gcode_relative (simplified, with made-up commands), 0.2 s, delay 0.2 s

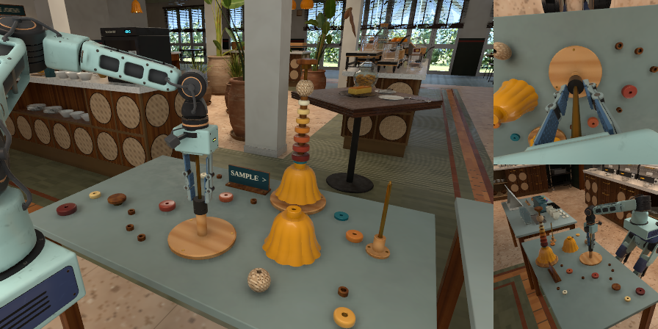R 483 -30 143, 0 1 -100, -19 98 1, 36. Base. Camera -106 -493 524, 81 44 -38, 48 -88 0

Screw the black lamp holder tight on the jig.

G91 G1 X-0.4 Y-0.2 Z4.1 A-0.1 B0.2 C7.4 S51.5
